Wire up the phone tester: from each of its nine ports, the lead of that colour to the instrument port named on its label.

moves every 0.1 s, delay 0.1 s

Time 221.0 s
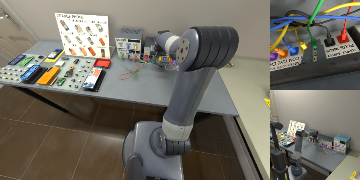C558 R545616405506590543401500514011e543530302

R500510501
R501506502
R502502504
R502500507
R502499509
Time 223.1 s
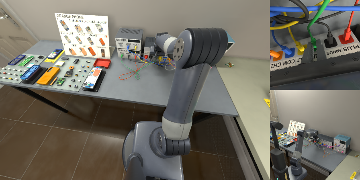C558 R546619410506590544401500514011e543533307

hold
hold
hold
R500496498
R500489495
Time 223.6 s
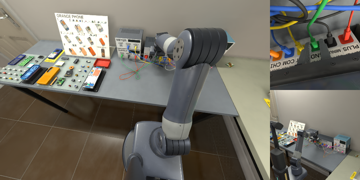C558 R546619410506590544401500514024e543533307

R499480492
R499471490
R499466488
R500465486
R502466482500499500517
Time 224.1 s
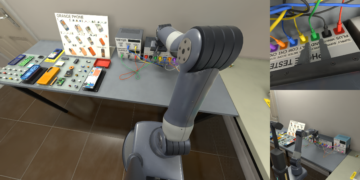C558 R545606405506589544401500514024e543529300

R504466477
R508465471499498501500
R511466465499496501500
R513466461499496500500
R513466459499496500500
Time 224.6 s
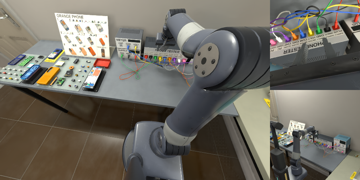C558 R548587390504590544400499509041e545522283

R513466460499496500500
R513466460499496500500
R513468462499496500500
R512469464499497500500
R510474470499497500500
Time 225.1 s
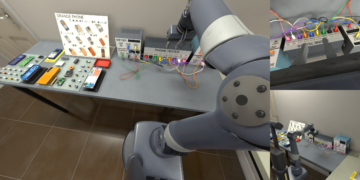C558 R555569369500590543400499501041e545519262

R507483480
R504490489499499500500
R502496496
hold
hold
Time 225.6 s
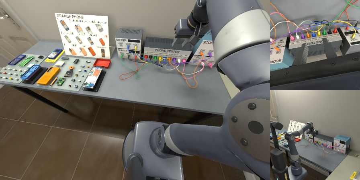C558 R557563361499591542400499499041e544519254

hold
hold
hold
R500501500
hold
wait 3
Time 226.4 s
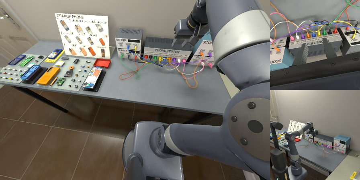C558 R557563361499591542400500499041e544519254

hold
hold
hold
hold
hold
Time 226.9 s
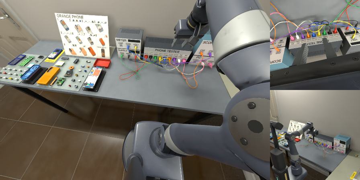C558 R557563361499591542400500499041e544519254

done
